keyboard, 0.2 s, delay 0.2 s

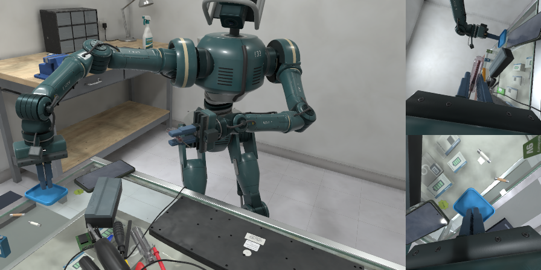R -377 492 682, -2 100 -2, -83 -3 -55, 4. L -55 379 752, -83 0 -56, 0 100 0, 16. Camera 530, 2 44 90, 100 -6 0

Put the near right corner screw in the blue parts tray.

R> f4 z3 L> x16
